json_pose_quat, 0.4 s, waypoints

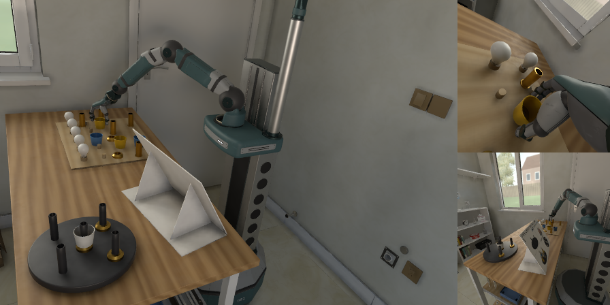R 507 -535 50, 0 0 -100, 62 -78 0, 71, tips 15 4 124, 21 90 125, 4 90 126. Base. Camera 869 1206 796, -51 -74 -44, -85 50 14
{"arm": {"position": [0.507, -0.535, 0.050], "rotation": [0.002, -0.944, -0.331, 0.000], "gripper": 0.071, "thumb": [0.015, 0.004, 0.124], "index": [0.021, 0.090, 0.125], "middle": [0.004, 0.090, 0.126]}, "base": [0.000, 0.000, 0.000]}

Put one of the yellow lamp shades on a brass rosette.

{"arm": {"position": [0.506, -0.535, 0.049], "rotation": [0.001, -0.944, -0.331, 0.000], "gripper": 0.062, "thumb": [0.015, 0.009, 0.124], "index": [0.021, 0.085, 0.125], "middle": [0.004, 0.085, 0.126]}}
